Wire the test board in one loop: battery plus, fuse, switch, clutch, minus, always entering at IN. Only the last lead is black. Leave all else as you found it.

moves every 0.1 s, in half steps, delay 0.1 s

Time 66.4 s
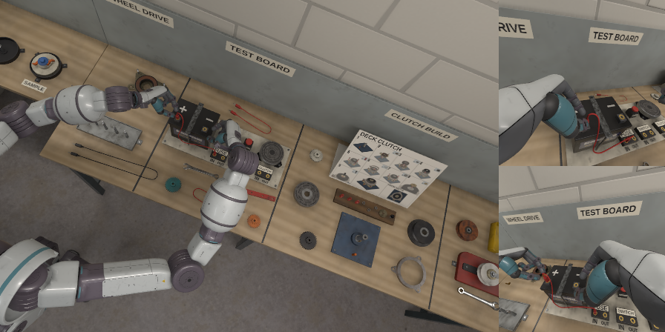C571 R510819385442578523540503591012t521535653i523581655m508554593e489830257 L466834414555580477466497406003t521458652i524426654m509445578e322839397

R500434500 L491404506m500501510
R502434499 L501402502
R504436498 L503404501t500501501i500499501m500499505
R502442499 L502408499m500500503e520438507
R498450501 L500416500m500500503
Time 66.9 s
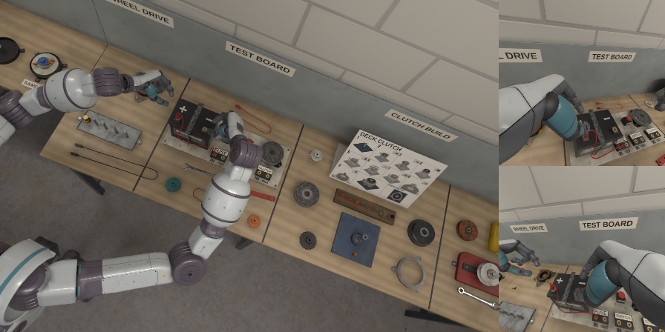C571 R510801385442578523540503591012t521535653i523581655m508554593e490822263 L464807415555580477466497406011t521464653i523419655m509446589e327824400

R498462501 L500432500m500500503
R499472503 L500452500
R501486502 L500476500
hold
hold
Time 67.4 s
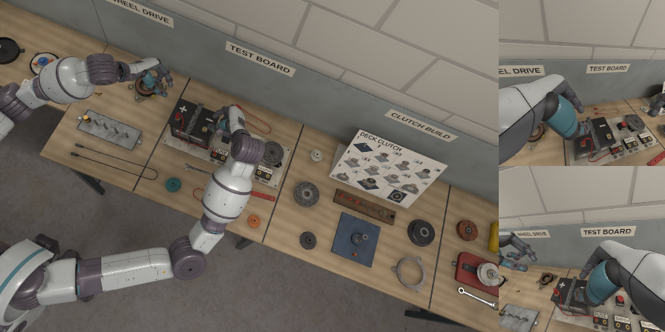C571 R509794385442578523540503591012t521535653i523581655m508554593e490819266 L464794415555580477466496406012t521464653i523419655m509446592e330816400

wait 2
B500499500
B500497501
B500495502
B499493503
B499491503
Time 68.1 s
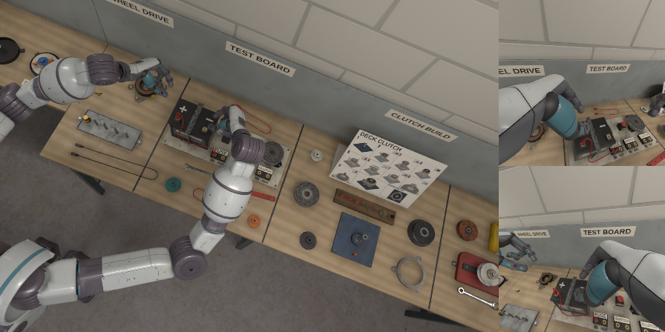C571 R510794385442578523540503592012t521535653i523581655m508554593e492819266 L465794415555580477467497406012t521464653i523419655m509446592e331816399

L502500499 B499489504
B499486504
B499484505
B499483506
B499481506
